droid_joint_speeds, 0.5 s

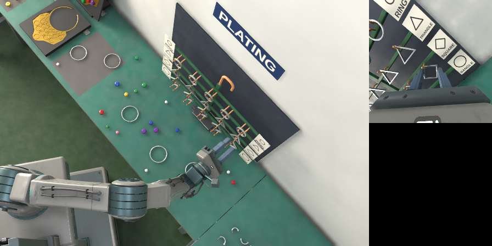R joints 111 62 17 97 -47 -64 51, 95 -708 156, 50 -87 1, -61 -36 -71, 36. Torso joints 503. Base. Camera -181 -359 1485, 28 -15 -95, -21 -97 9

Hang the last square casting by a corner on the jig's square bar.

[0.00, 0.00, 0.00, 0.00, 0.00, 0.00, 0.00, 0.58, 0.000, 0.000, 0.000, 0.000]
